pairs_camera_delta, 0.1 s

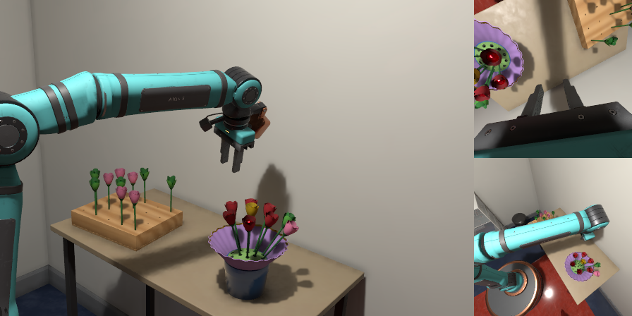R -18 13 1346, -11 82 55, -63 -49 60, 39. Base. Camera 735, 6 -95 -32

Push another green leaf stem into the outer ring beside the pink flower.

position x=-53 y=-9 z=+55 rotation rx=-2.6 ry=+1.8 rz=-2.6 | base forward=+0 left=+0 turn_left=+0.0
